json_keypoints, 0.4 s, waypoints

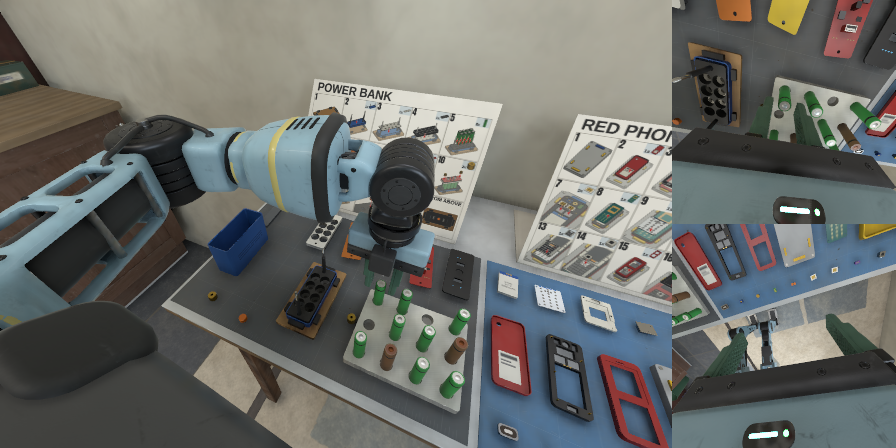R 371 -313 228, 0 0 -100, 0 -100 0, 110. L 476 98 75, 0 1 -100, 7 -100 -1, 30. Base. Head 28 43. Camera 205 39 459, 64 34 -68, 47 -88 0
{"right": {"points": [371.4, -312.7, 348.5, 371.4, -247.5, 228.6, 371.1, -377.5, 228.4]}, "left": {"points": [476.6, 97.0, 195.4, 477.9, 72.9, 75.2, 474.4, 122.8, 75.6]}, "base": [0.0, 0.0, 0.000], "head": [0.490, 0.752]}

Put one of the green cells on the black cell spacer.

{"right": {"points": [371.5, -312.4, 348.4, 371.4, -247.3, 228.5, 371.2, -377.3, 228.3]}, "left": {"points": [476.7, 96.8, 193.3, 477.2, 83.5, 73.2, 475.2, 112.5, 73.5]}, "base": [0.3, 0.4, -0.001], "head": [0.478, 0.749]}
